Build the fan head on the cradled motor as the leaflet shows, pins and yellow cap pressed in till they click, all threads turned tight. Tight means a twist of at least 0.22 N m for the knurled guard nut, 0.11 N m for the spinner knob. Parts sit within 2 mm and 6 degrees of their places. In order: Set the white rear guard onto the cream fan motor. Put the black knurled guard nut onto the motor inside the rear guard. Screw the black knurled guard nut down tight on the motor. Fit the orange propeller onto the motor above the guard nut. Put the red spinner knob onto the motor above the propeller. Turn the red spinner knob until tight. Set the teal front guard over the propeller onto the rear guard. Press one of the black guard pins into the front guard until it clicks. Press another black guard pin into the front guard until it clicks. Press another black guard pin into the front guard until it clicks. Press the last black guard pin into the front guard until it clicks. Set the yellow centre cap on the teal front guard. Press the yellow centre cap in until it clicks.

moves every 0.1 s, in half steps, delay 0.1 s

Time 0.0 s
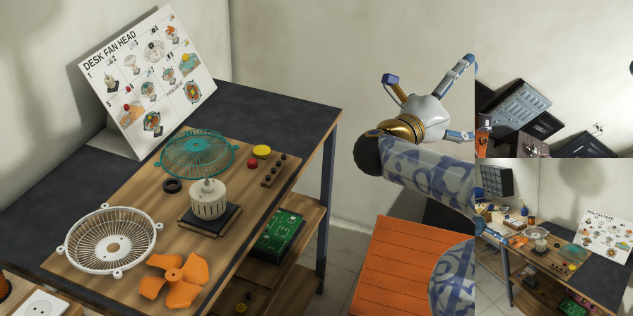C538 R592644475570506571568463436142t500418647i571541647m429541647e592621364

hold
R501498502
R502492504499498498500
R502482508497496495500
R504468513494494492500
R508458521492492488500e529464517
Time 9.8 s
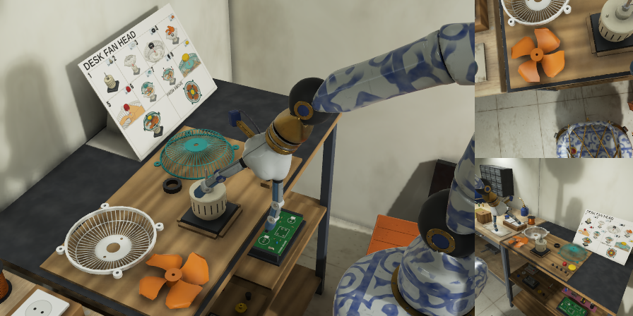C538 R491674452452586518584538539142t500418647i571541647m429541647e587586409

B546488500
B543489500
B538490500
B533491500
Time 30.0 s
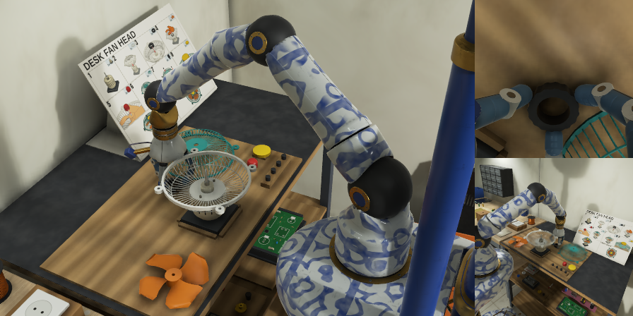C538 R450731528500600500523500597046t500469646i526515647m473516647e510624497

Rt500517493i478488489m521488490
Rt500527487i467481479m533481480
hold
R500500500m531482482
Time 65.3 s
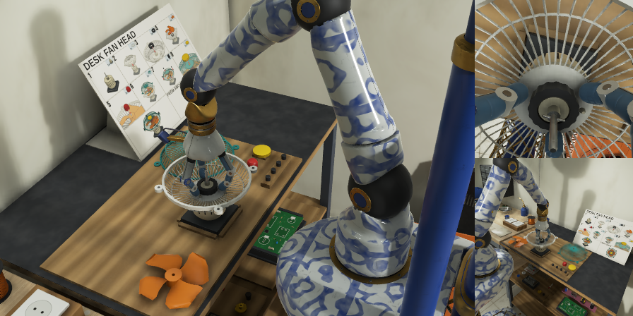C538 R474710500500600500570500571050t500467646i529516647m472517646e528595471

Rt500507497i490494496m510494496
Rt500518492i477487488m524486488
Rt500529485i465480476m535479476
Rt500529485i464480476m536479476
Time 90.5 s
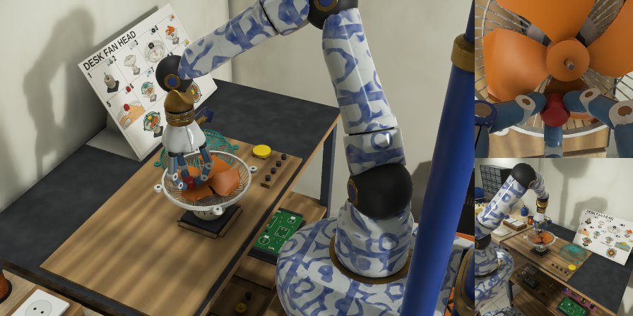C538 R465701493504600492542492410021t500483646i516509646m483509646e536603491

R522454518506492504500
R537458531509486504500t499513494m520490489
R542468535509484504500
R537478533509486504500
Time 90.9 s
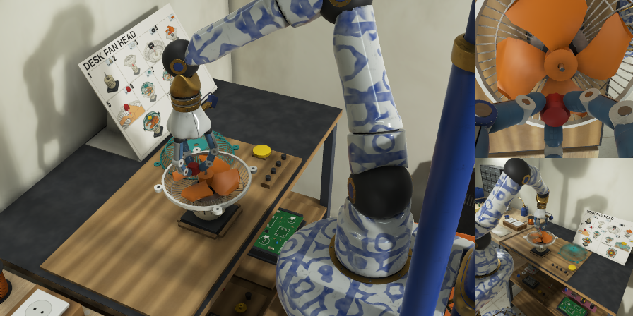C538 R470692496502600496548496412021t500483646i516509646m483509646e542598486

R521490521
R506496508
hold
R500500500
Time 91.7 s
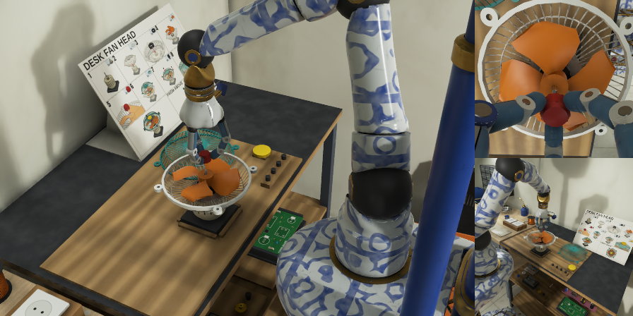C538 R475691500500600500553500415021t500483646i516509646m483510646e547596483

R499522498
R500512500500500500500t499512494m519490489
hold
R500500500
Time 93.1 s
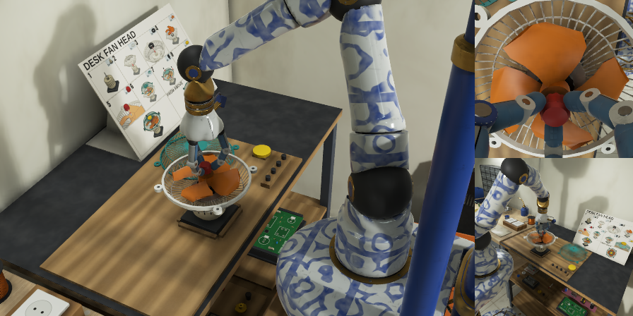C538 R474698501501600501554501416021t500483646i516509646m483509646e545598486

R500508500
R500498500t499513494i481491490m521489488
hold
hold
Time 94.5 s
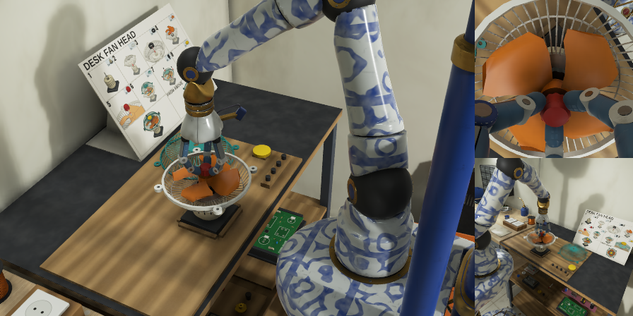C538 R475699500502600500475500403020t500483646i516509646m484510646e540595480

R504502498499610498500e491494482
R503502496499610498500
R503502496499612498500
R501502497499612498500
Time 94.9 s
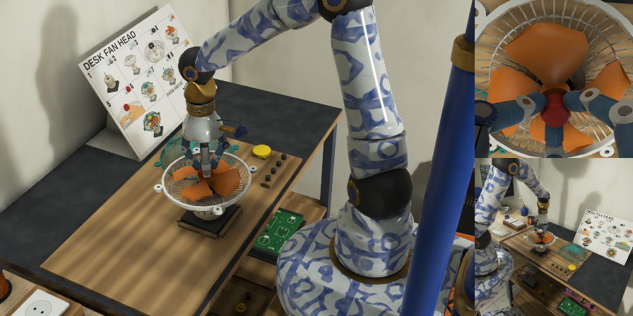C538 R475699500501600499412500453021t500483645i516509646m483510646e538593475

R501502497499610498500
R501504497497612499500
R500504496497612499500
R499502498499612498500
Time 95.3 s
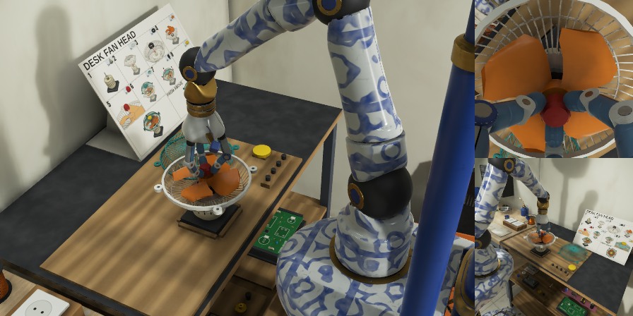C538 R475699500500600499405500532021t500483645i516509646m484510646e536592470

R499504498499610498500
R499504498499612498500e496498491
R499504498499612498500
R497504499500612500500
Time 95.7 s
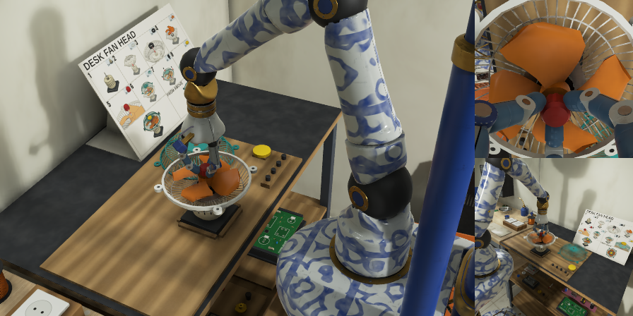C538 R475699499499600499459500591021t500483645i516509646m484510646e534591467

R497504499500610500500t499513494m520488487
R498504501500610500500
R498504501499612498500
R498504501499612498500
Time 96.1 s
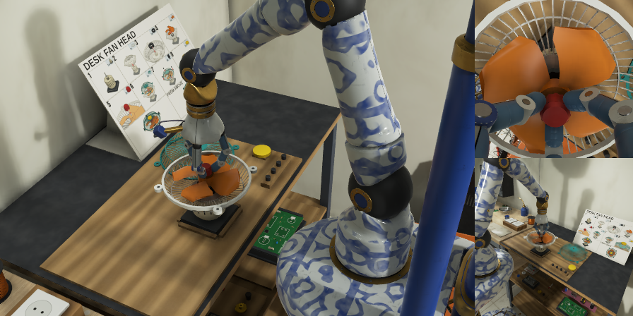C538 R474699499498600501539500592020t500483646i516509646m484510645e533591464

R499504503500612500500t499514494i480492489
R499504503500610500500t499514494m521488488
R499504503500612500500t499514493i480492489e493502499
R499504503499608498500t499514493
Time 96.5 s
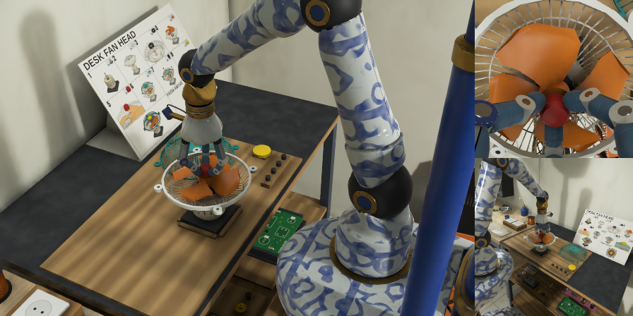C538 R474698500499600501594501535020t500483646i516509645m483509645e531591462

R502504504499598498500t499510496i485494493m516491492
R502504504500560500500t500503499i495498498m506497498
R501504502500514500500t500499500i501500500m500501500
R501504502500458500500t500499500m500501500
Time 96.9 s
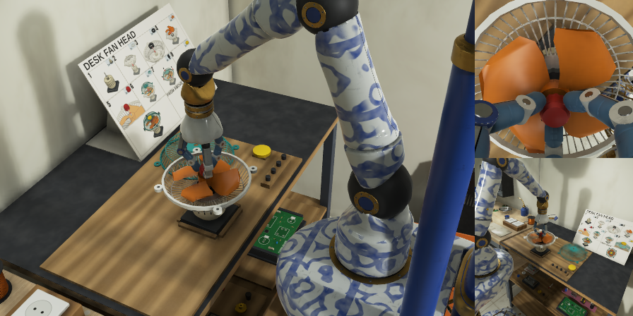C538 R474698500500600501595501470021t500483646i516509646m483510646e530591461

R500504500501414497500t500498500i502501500m499501500
R500502500501394497500t500498500i502501500m499501500
R500500500499390498500t500493499i505503500m496503499
R501500502498392501500t500492500i506504501m494505500
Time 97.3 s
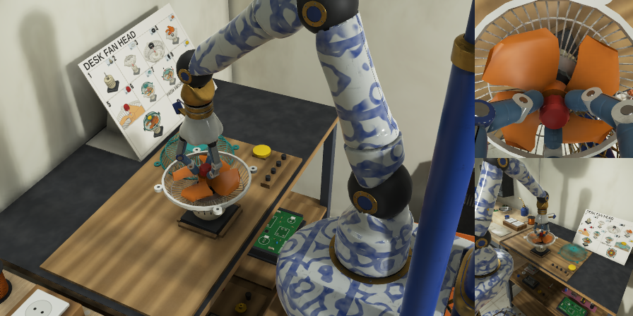C538 R474699500501600502598499520027t500480646i518510646m480511646e530591462

R500500500500392500500m495504500
R502500499500390500500m498501501
R502500499499390498500i502501500
R500500500499390498500
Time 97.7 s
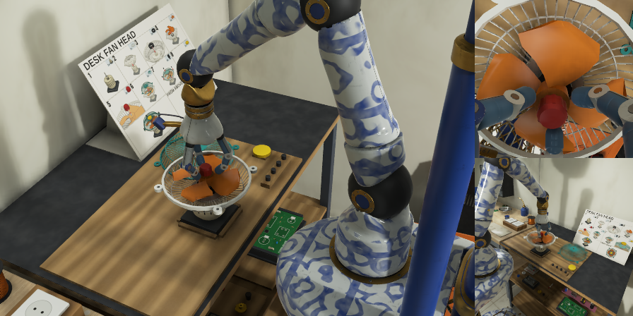C538 R474699500500600501555499584040t500472646i523514647m475515646e531591464

R500498500500392500500t500499500
R500498500498392501500e512502516
R500500500500392500500
R500500500500392500500
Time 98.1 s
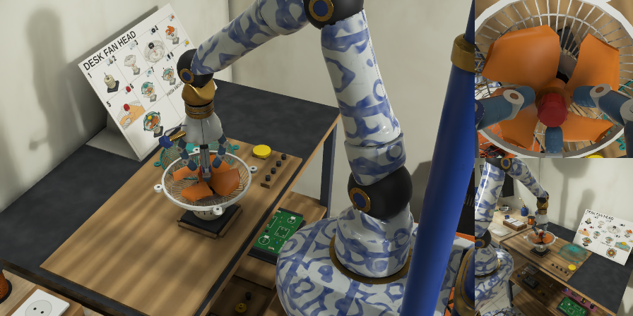C538 R474699500500600501478499597041t500472646i525514646m475514647e533592467

R502500499500392500500
R502500499499392498500
R500500500499392498500
R498500501500392500500
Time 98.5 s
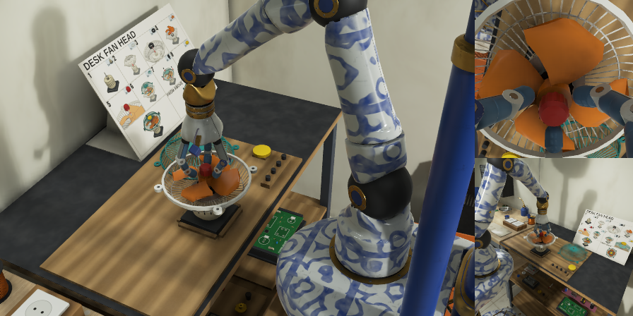C538 R474699500501600501414500552041t500471646i525514646m475514647e535592469

R500498500501392502500e514504520
R502498499500392500500
R502500499500392500500
R500500500500392500500
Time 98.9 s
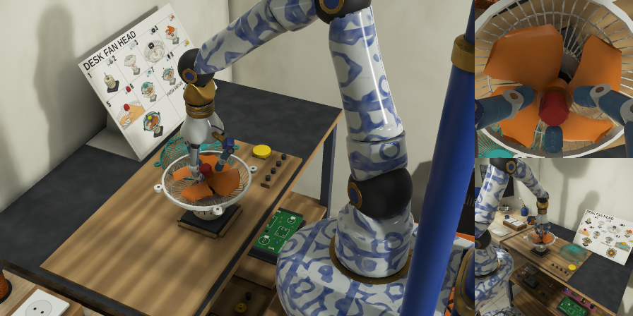C538 R475699500500600501403501475041t500471646i525514646m475514647e537593473

R500500500500394500500
R500500500500392500500
R500498500501392502500
R502498499501392502500
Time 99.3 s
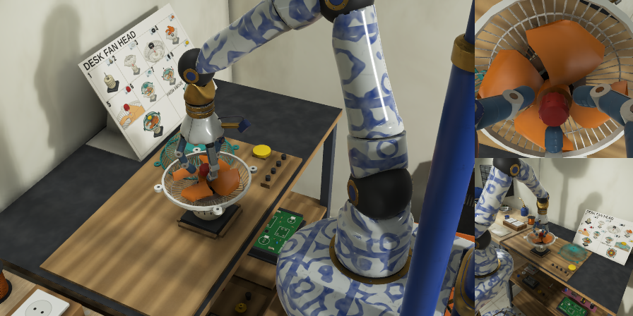C538 R474699500500600501450501413041t500471646i525514646m475514647e540594477

R502500499501392502500t500502500i498499500m503499500e520514535
R500500500500392500500t500504500i496498500m505497500
R500500500500398500500t500504500
R500500500501436502500t500504500i496498500m505497500
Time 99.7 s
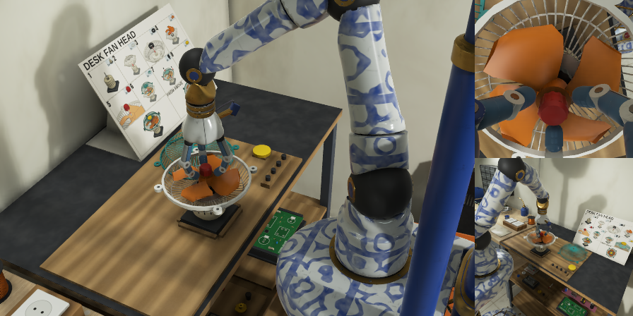C538 R475699500500600500527500404037t500473646i523514646m478513647e543597484

Rt500504500i496498500m504498500
Rt500504500i496497500
Rt500502499i497498499m504497498
R500500500500506500500t500501500i499499500m501499500
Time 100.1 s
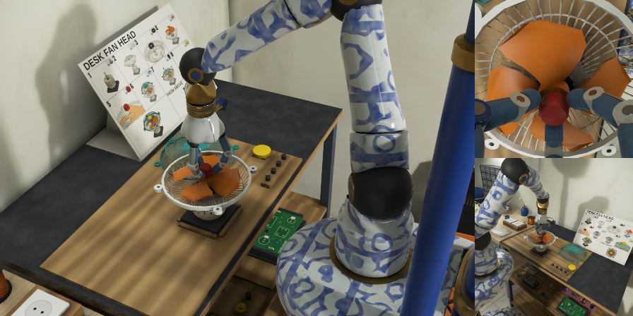C538 R475699500499600501553501415027t500478646i519511646m482510647e545598487

R500500500499532498500t500505498i493496497m507496497
R500500500497564499500t500512495i485491492m516491492
R500500500499592498500t500518491i477487486m523486485
R500498500499606498500t500519491i475487485m524485484
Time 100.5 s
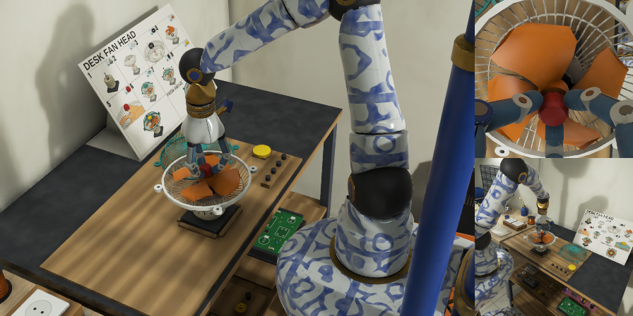C538 R475699500500600500532500405022t500480646i517509646m485510646e544597484

R500498500499612498500t500517492i477489486m522486485
R500498500500612500500t500516493i479490488m520486487
R500498500499610498500t500514493i480491489m519487488
R500500500499610498500t500513494i481491490m518487489e489494483
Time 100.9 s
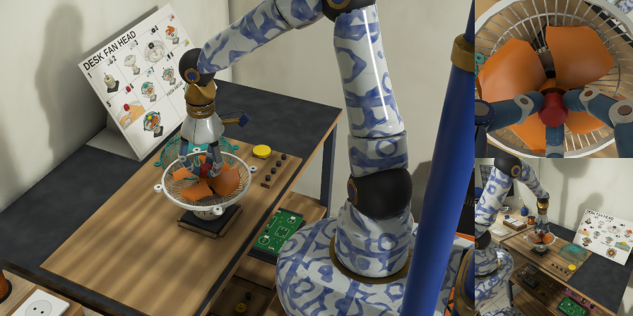C538 R475699500500600500454500411021t500481645i516509645m485510646e540594477

R500500500499610498500t500512494i482492491m517488490
R503500501499610498500i483492491m516489490
R500500500499610498500t500511495i484493492m515489491
R500500500500612500500
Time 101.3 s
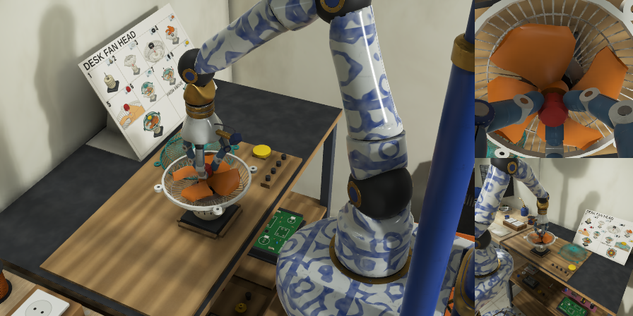C538 R474699500500600500404500472021t500481645i516509646m485510646e537593473

R503500501500612500500t500510495i485493492m514489491
R503500501499612498500
R502500499499612498500t500510496m514489492
R502500499499610498500t500511495i484493491m515489491
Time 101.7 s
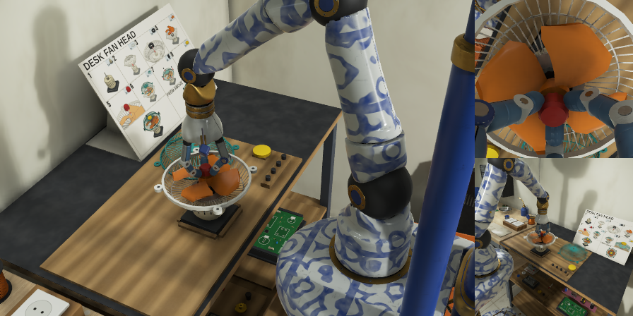C538 R474699500500600500414500551021t500481645i517509646m485510646e535592469

R502500499500610500500t500512495i482492491m516488490e496500493
R502500499500612500500i483492491
R502500499498612501500
R502500499497610499500t500511495i483493491m515488491
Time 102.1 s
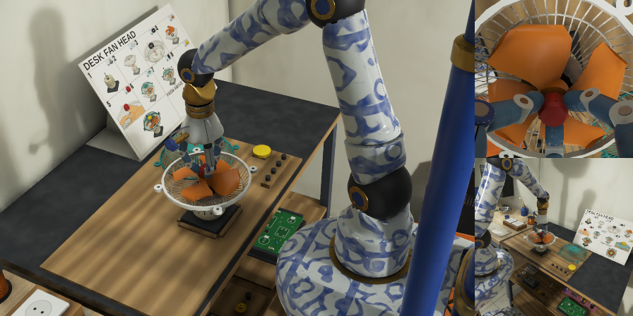C538 R474699500500600500479500598021t500481646i516509646m485509646e533592467

R502500499499612498500
R502500499499612498500t500510495i484493492m514489492
R502500499500612500500i485494492
R502500499500610500500
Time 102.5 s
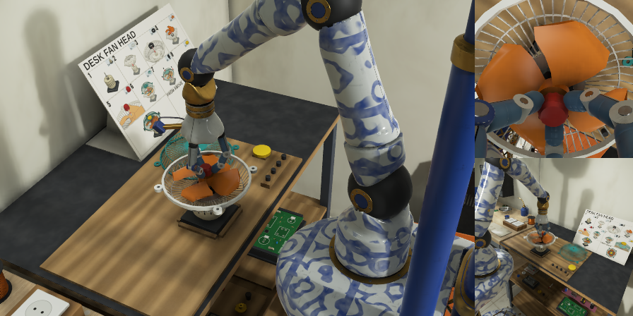C538 R474699500500600499557501582021t500481646i516509646m485509646e531592465

R502500499499610498500t500511495i484493492
R500500500499612498500t500513494i483492491m516488490
R500500500501610497500i482492491m517488490e496500496
R500500500502598499500t500510495i486494493m513491492
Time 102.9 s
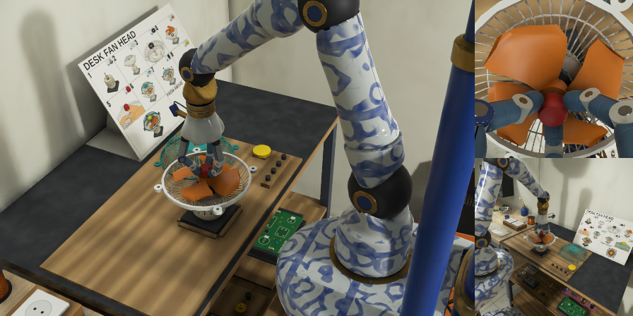C538 R475699500500600499599500515021t500481646i516509645m484509646e530591462

R500500500500560500500t500503499i495498498m505497498
R500500500500514500500t500499500i501500500m500501500
R500500500500458500500t500499500i501501500m499501500
R500500500500414500500t500498500i502501500m499501500
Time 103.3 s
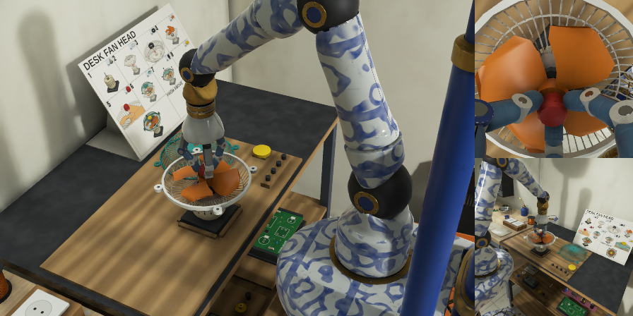C538 R475699500500600500595500470023t500480646i517509646m484510646e530591461

R500500500500394500500t500498500i502501500m498501500
R500500500501392502500t500494500i505503500m494504500
R500500500501392502500i505503500m493504500
R500498500500392500500i505503500
